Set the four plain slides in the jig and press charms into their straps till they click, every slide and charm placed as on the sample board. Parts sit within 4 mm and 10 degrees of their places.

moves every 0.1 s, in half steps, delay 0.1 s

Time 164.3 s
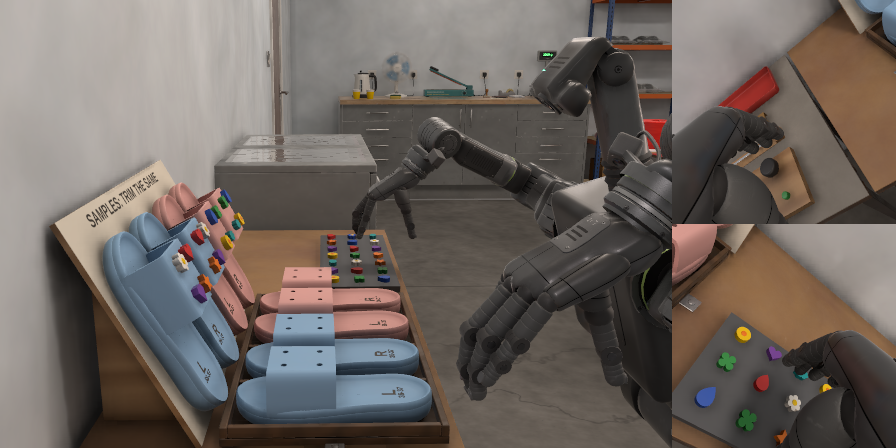C514 R526587581499600500400499499095t515492624i521602626m504602626r487603621l473598606e612571617 L543563373499600500600501502096t515512623i521394624m504394625r487393622l472396602e613567343

hold
hold
hold
hold
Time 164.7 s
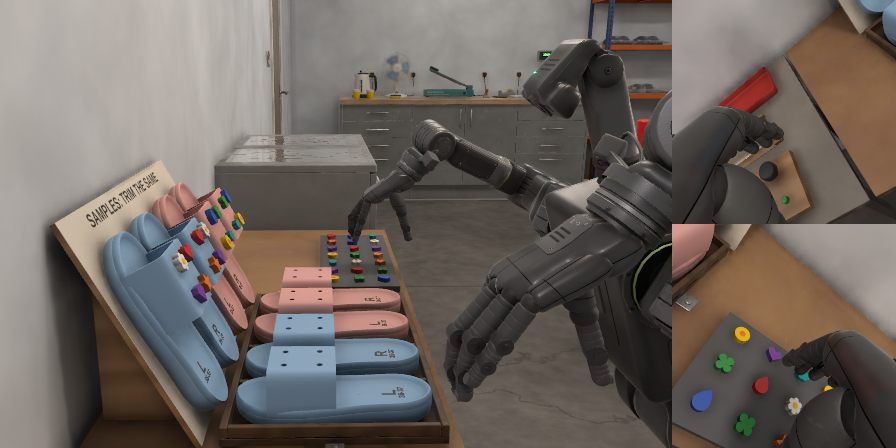C514 R523588582500600500400500500095t515492624i521602626m504602626r487603621l473598606e612571617 L540563374500600500600500502096t515512623i521394624m504394625r487393622l472396602e612567342

hold
hold
hold
hold
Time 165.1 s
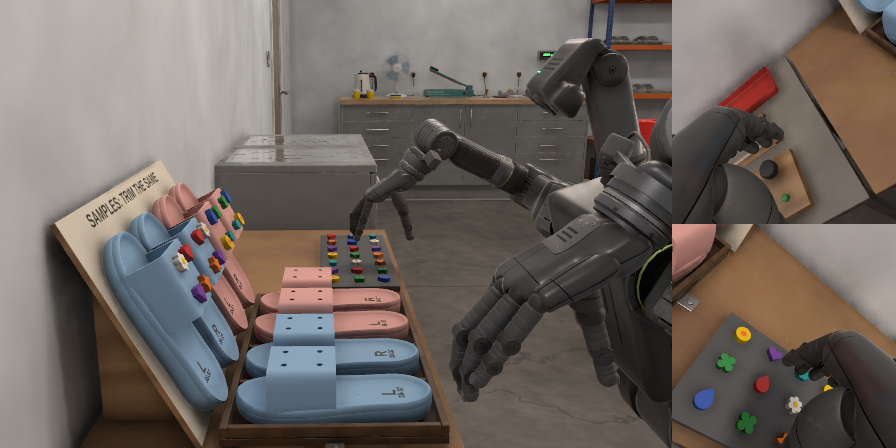C514 R524588582500600500400500500095t515492624i521602626m504602626r487603621l473598606e612571617 L541563374500600500600500502096t515512623i521394624m504394625r487393622l472396602e613567342

hold
Rt500499500m500499500
Ri498502499m500483498r500492501l499502499
Rt500498499i496503499m501457484r500468496l501483504
Rt500497499i495504498m502446461r502441471l505452494
Ri496504498m502461454r502448451l507441468
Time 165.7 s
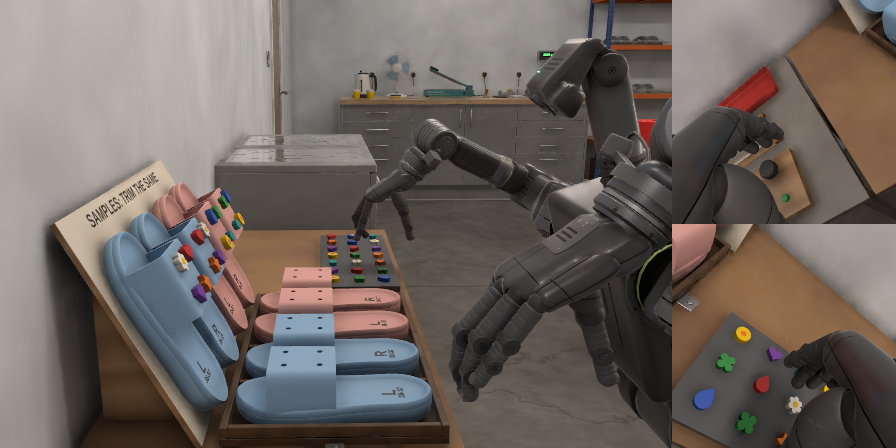C514 R524588582500600500400500500081t515491624i519603625m504572618r487582621l473589609e612571617 L541563374500600500600500502096t515512623i521394624m504394625r487393622l472396602e613567342

Rm502483465r502471451l504460452
Rr501494471l502487463
Rm500499495l500500484
Rl500502495
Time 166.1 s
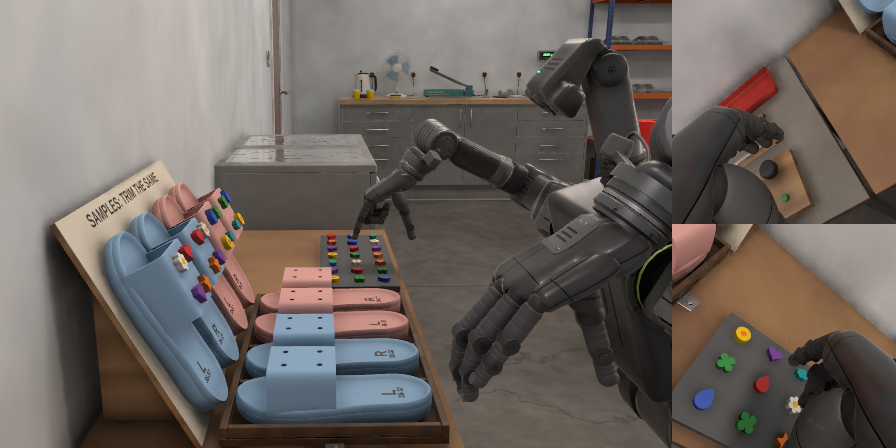C514 R524588582500600500400500500072t515488623i516606624m506544576r490540568l478538564e612571617 L541563374500600500600500502096t515512623i521394624m504394625r487393622l472396602e613567342

R500502500t500509501i500489502r500500499l501501496
R500512500t500515501i500483502
R502520500t500515501i500483501
R502522502t500512500i500487500
